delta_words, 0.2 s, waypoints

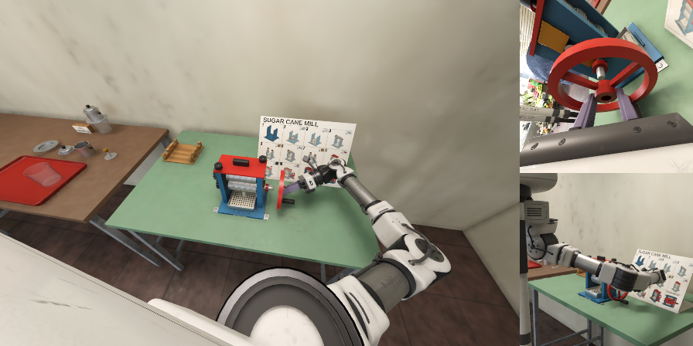R 102 574 433, -90 40 -17, 14 64 76, 35. Base. Camera 672, 0 73 68, 100 0 0

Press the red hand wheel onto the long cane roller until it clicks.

R left 12 up 4 away 1 tipaway 1 tipleft 1 close 35 B500500500
